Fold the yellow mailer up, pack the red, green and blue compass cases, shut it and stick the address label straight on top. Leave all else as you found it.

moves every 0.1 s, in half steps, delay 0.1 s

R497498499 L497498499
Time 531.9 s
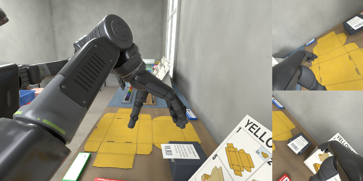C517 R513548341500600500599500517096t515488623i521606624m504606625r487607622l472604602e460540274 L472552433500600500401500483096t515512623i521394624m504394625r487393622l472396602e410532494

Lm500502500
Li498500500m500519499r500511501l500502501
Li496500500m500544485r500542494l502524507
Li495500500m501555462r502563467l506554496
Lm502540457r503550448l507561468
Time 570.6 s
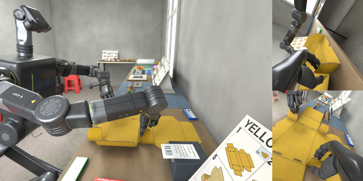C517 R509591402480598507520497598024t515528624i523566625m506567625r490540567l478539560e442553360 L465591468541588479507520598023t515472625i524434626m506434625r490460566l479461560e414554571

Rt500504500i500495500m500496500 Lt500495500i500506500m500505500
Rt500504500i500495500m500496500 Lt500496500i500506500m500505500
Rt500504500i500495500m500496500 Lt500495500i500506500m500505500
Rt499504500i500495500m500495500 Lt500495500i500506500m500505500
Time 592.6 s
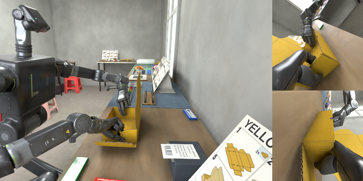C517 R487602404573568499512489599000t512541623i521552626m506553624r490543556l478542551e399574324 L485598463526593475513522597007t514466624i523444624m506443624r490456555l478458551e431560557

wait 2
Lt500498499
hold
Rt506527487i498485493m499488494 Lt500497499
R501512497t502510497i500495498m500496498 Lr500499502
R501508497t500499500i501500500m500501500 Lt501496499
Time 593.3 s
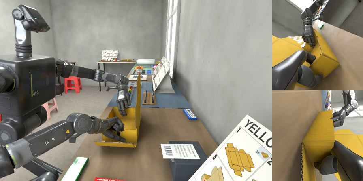C517 R487602404573568499512488599000t512541623i521552626m506553624r490543556l478542551e399574324 L486598462527593475512522597011t514468624i523442624m506441624r490456554l478458550e430560557

R501504497i501501500
R499492498t500499500i500502500m500501500 Lt501496499r500500503
R485452497502500499500t501499500i499502500m500502500 Lt501496499
R470410495505502504500t501495500i500507500m500506500r500499501l500499501 L498528501t501495499
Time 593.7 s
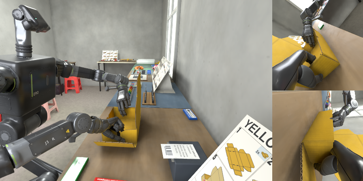C517 R487601404573569498513489599001t511538624i521554626m506556624r490543556l478542551e399574324 L486598462527593475512522597011t514468624i523442624m506441624r490456555l478458550e430560557

R467404486509506522500t502488500i501513500m500512500r500499502l501498503 L498524501r499499503
R473420474517510541500i502511500m500510501r500498506l501498505 L498518501
R478442458522514550500t502493501m500505501r500499504 L498512501
R481456438523518551500r500497504 L499508503t500496499
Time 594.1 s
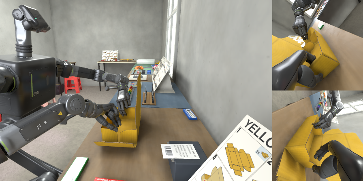C517 R480584401562578501518484597022t513529624i522565626m506566625r490542559l479540554e399565319 L485598463526593475512522597010t515467624i523442624m506441624r490456556l478458551e430560557

R483472412523520549500t501500500r500498504l500500502
R485484390523522547500i501500500 L498506501r500501501
R486498376521524543500l500500502
R488510379519522540500r500501501l500500502
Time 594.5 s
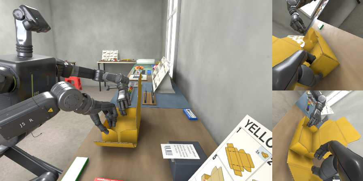C517 R475578384532594509539478590025t515527624i523567626m506567625r490539564l479539557e392556313 L485598463525594476512522597009t515466623i523442624m506441624r489456557l478458551e430560557

R493544413513516529500r500501501
R496572454508510519500r500501501 Lr500500499
R496558484
hold
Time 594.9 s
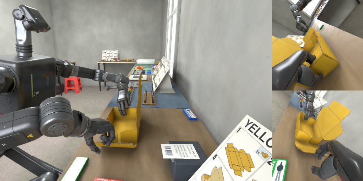C517 R473586366512598517554479581025t515527624i524567626m506567625r490540565l478539559e384554311 L485598463524594476512521597009t515466623i523442624m506441624r490456557l478458551e431560557

Lt500498499
Lr500500499
R499500503500500500500
hold
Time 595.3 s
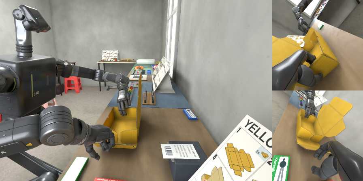C517 R473589365512598517555479581024t515527624i524566626m506567625r490540566l478539559e384554311 L485598463524594476512521597009t515466623i523442624m506441624r490456556l478458551e431560557

R503504514
R508508536500498500500i500502499
R508500550i500503500
R507478551i500505500e527502508 Lr501501499
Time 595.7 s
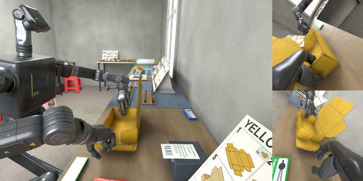C517 R473590367512598518555479581023t515527624i523563625m506567625r490540566l478539559e385556312 L485598463524594476512521597010t514466623i523442624m506441624r490456556l478458551e431560557

R503462548i501504501
R501460549i501504501
R501490540500500500500i501504501
R499530523504500498500 Lt501497500
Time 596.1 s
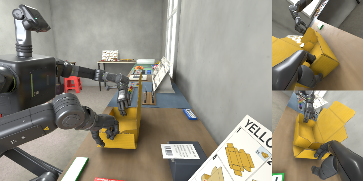C517 R475583377512598518554479581025t515527624i523567625m506567625r490540566l478539559e391556313 L485598463524594476512521597010t514467623i523442624m506441624r491456556l478458551e431560557

R498562508506500494500 Lr499500499
R496572502
R498550510504496498500
R503508523502488499500i500500501
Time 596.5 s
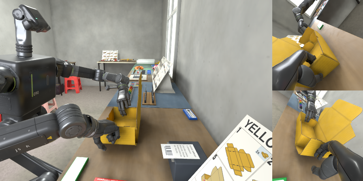C517 R475594380514597521554475581025t515527624i524568625m506567625r490540566l478539559e390560314 L485598463524594477512521597010t515467624i523442624m506441624r490456556l478458551e431560557

R505480536500480500500 Lt500497499
R507470544497474499500
R506468546500472500500
R507470548502470499500i501502500
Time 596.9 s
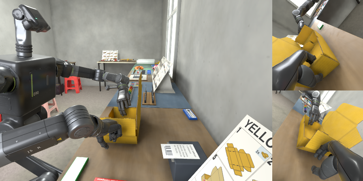C517 R476592386511597523543474586024t515527624i524567626m506566625r490540566l478539559e396563317 L485598463524594477512521597010t515467624i523442624m506441624r490456555l478458551e431560557

R507470548505470497500
R508468545507472496500i500499499
R507472544510474497500m501502500
R507484544514478497500e536512529
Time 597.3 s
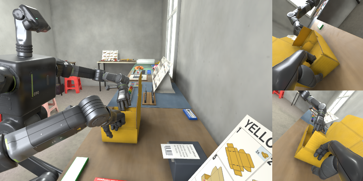C517 R478586396507596529524470593024t515527624i524567626m506566625r490540566l478539559e406566324 L486598463524594476512521597010t515467624i523442624m506441624r490456555l478458550e431560557

R505502540521484498500e519522524
R503520532526492498500m500502501 Lt500496499
R500534525511498492500i500506502
R498542517483502482500i500506502
